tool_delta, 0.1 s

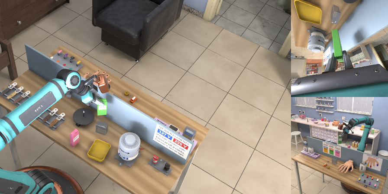R -49 1317 1102, 64 76 14, -21 0 98, 22. Base. Camera 1583, 10 75 66, 99 -13 0

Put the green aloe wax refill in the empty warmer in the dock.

R419488523513497514495 B500500500
